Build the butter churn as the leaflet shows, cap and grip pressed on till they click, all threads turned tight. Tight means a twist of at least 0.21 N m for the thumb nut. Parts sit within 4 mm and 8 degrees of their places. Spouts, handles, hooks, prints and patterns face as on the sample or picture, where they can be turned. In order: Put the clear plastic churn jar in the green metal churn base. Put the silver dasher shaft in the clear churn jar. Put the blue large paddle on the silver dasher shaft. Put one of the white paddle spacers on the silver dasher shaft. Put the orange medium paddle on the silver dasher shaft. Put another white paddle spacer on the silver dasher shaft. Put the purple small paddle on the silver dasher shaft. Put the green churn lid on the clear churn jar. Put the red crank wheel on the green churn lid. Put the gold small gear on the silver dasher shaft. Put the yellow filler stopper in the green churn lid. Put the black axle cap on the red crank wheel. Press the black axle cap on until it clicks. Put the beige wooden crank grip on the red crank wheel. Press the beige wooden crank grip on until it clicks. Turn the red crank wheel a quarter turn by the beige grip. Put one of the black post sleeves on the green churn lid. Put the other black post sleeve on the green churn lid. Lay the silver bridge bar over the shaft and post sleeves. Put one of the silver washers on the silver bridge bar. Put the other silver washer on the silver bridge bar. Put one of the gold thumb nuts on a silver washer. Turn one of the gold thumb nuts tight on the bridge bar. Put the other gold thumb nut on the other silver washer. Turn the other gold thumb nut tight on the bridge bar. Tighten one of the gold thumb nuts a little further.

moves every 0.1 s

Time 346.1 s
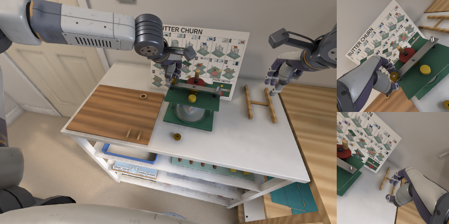C551 R580576342500600500528500596035t515522624i523572626m506572625r490541566l479539559e629517257 L504589366500600499461499408031t515476624i523430625m506430625r490460566l478460559e415524325 E512551

L501499500500443500500e548485511
L501499500501442500500l501501501
L501500501500441501500t500496500i500504500m500504500e556491508
L501501501499442501500
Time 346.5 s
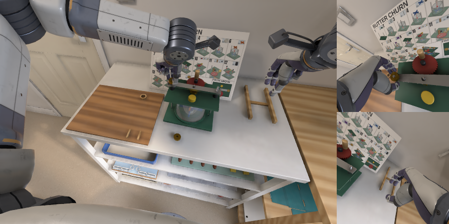C551 R580576342500600500528500596035t515522624i523572626m506572625r490541566l479539559e629517257 L504589366501600500537500407030t515476624i523431625m506430625r490460566l479461560e433520330 E512551

L501501500499454501500t500496500i500504500m500504500
L501500499500474501500t500501500i500504500m500504500
Lt501500500i500499500m499500500
Lt501494499i500503499m500503499r500500499l500499499
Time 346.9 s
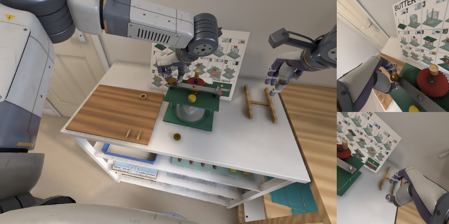C551 R580576342500600500528500596035t515522624i523572626m506572625r490541566l479539559e629517256 L505589366500600501572501431025t515474624i524434625m506433626r490460566l479461560e444520331 E512551

Lt501486496i499506498m500506497r500500497l500500497
Lt501482495i499509498m500509497l501500497
Lr500500497l501500497
L499500500500512499500i498509498m499509497r500500497l501499497
